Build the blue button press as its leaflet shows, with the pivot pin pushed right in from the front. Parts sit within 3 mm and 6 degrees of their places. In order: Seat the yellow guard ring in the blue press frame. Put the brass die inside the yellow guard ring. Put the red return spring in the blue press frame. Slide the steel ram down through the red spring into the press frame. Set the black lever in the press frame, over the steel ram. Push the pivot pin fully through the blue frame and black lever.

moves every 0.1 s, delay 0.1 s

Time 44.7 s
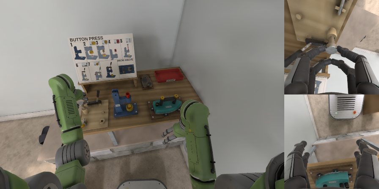C549 R547650312500600500400500495126t518426647i518574647m482574647r482426647e550615240 L399646367484593534410500456022t519518645i518480646m482495640r482505639e436620281

L500474499
L504463499500502500500
L511458499500505500500t500466481i500547469m500529479
L523460501500509500500
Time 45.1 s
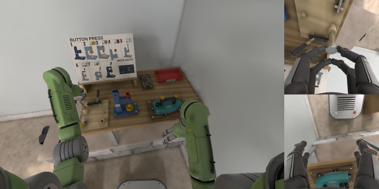C549 R547650312500600500400500495126t518426647i518574647m482574647r482426647e551615240 L400635367484593534409500458022t519518645i518480646m482495641r482505640e435615283

L537467505500513500500t499467482i500547470m500528480r500472481
L548475510500516500500
L551479514500517500500i500546471m500528481r500473482
L551481517500517500500
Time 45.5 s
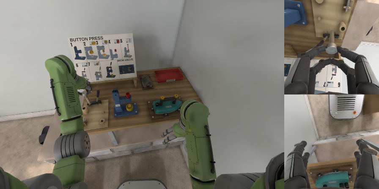C549 R547650312500600500400500495126t518426647i518574647m482574647r482426647e550615240 L413624370489593536404500473022t518518645i518480646m482495641r482505640e438609286

L550481519500517499500
L549481519500517499500
L549481519500518500500m500527481
L550480516500518500500t501468483
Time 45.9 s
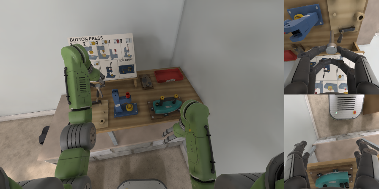C549 R547650312500600500400500495126t518426647i518574647m482574647r482426647e550615240 L436616380500593537400500500022t518518645i518480646m482495641r482505640e444602293

L551479511500517500500
L551477504501517499500
L551476495501517499500
L548476487501517500500
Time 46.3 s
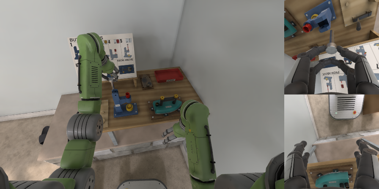C549 R547650311500600500400500495126t518426647i518574647m482574647r482426647e550615239 L457607384509593536403500525022t519518645i518480646m482495641r482505640e450595298

Re500501501 L545479480500517500500e515484491
L538483478500515499500
L528489480500511499500
L516497487499507500500
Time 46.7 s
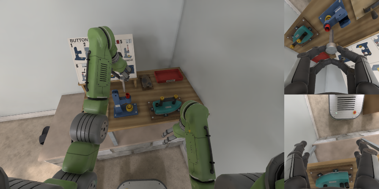C549 R547651312500600500400500495126t518426647i518574647m482574647r482426647e550616240 L473601378516593534410499543022t519518645i518480646m482495641r482505640e457590296

L507502495
L502504499
L500504500
L500501499
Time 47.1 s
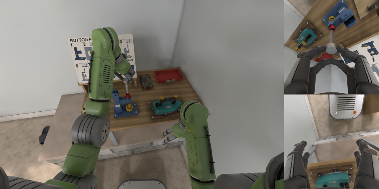C549 R547651312500600500400500495126t518426647i518574647m482574647r482426647e550616240 L478602375518593532413500549022t519518645i518480646m482495641r482505640e458590294

hold
hold
hold
L499499499
hold
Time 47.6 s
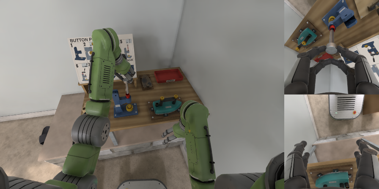C549 R547651312500600500400500495126t518426647i518574647m482574647r482426647e550616240 L478602375518593533413500549022t519518645i518480646m482495641r482505640e458591294

hold
L499499498
hold
hold
L500504499
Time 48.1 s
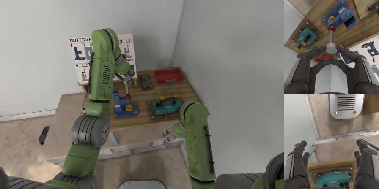C549 R547651312500600500400500495126t518426647i518574647m482574647r482426647e550616240 L478602375518593533413500549022t519518645i518480646m482495641r482505640e458591294

L499510499
L499516499
L499517499
L500519499
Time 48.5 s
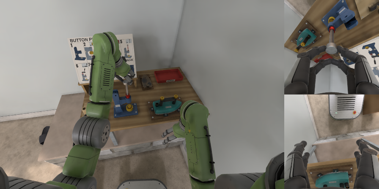C549 R547651312500600500400500495126t518426647i518574647m482574647r482426647e550616240 L478606375518593533413500549022t519518645i518480646m482495641r482505640e458594294

L500520499
L500525498
L500530498
L500530499
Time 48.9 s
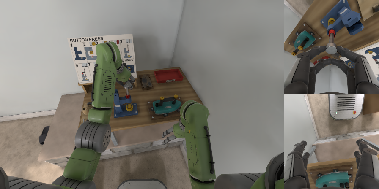C549 R547651312500600500400500495126t518426647i518574647m482574647r482426647e550616240 L478615376518593533413500549022t519518646i518480646m482495641r482505640e458601292

L499524499
L499516499
L499510498
L500505498
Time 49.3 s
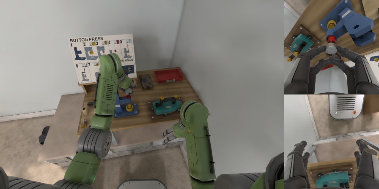C549 R547651312500600500400500495126t518426647i518574647m482574647r482426647e550616240 L478626375518593532413500549022t519518645i518480646m482495641r482505640e457608290

L500502499
L500500499
hold
hold
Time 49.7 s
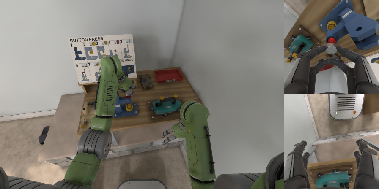C549 R547651312500600500400500495126t518426647i518574647m482574647r482426647e550616240 L478628376518593532413500549022t519518645i518480646m482495641r482505640e457609289

hold
Lt500483493i501526489m500515492r500485492
L499499499t500499500i500501500m500501500r500499500
Lt500501500i500499500m500499500r500501500
Lt500501500i500499500m500499500r500501500
Lt500502499i500499499m500499499r500501499
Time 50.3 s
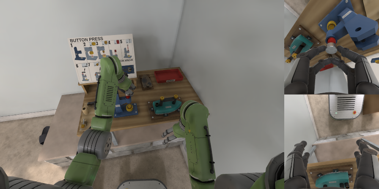C549 R547651312500600500400500495126t518426647i518574647m482574647r482426647e550616240 L478628376518593533413500549026t519520646i518478647m482493642r482506641e457609289

Lt500502500i500499500m500498500r500502500
Lt500509500i500492500m500485503r500515503
Li500492500m500482504r500518505
Lt500506501i500494500m500483504r500517505
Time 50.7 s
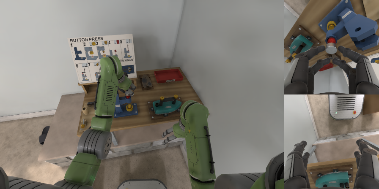C549 R547651312500600500400500495126t518426647i518574647m482574647r482426647e550616240 L478628376518593533413500549036t519526646i518474647m482486643r482514643e457609289

Li500499500m500489502r500511502
Lr500506501
Lm500497501
Lt499500500
hold
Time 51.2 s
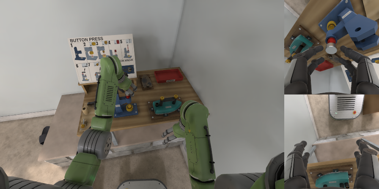C549 R547651312500600500400500495126t518426647i518574647m482574647r482426647e550616240 L478628376518593532413500549043t518530647i518471647m482471647r482529646e457609289

Lr500501500
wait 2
L498487495t500498500i500501500m500501500r500499500
L493476492500501500500t500490498i500514497m500514497r500487497
L478471495499506501500t500497500i500502500m500502500r500498500
L462475501497512502500t500494499i500507499m500508499r500493499
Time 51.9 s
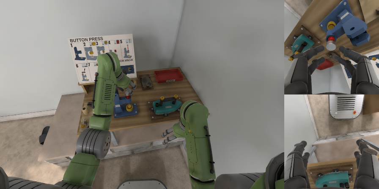C549 R547651312500600500400500495126t518426647i518574647m482574647r482426647e550616240 L477623374518593533413500549037t518527647i518473646m482473646r482527646e457607289

L450484506496515502500t500502501i500497501m500497501r500503502
L445494509496515502500
L444503509497515503500
L445507507498515504500r500501500
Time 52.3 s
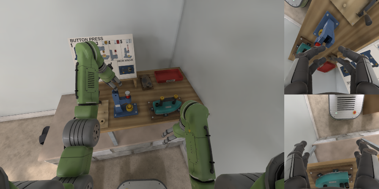C549 R547651312500600500400500495126t518426647i518574647m482574647r482426647e550617240 L455617376522595523425501567033t518525647i518476646m482476646r482524647e449596294

L447513505498515504500
L448517505498514504500
L451524505498514504500
L454530505498515504500
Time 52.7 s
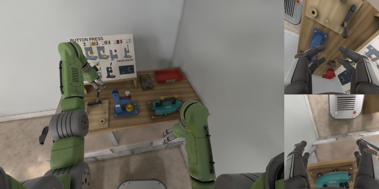C549 R547651312500600500400500495126t518426647i518574647m482574647r482426647e550617240 L433623378521597515441500581034t518525647i518475646m482476646r482525647e439591299

L460537506498515505500
L466542507499515505500
L476547507499515505500
L483550507499514505500
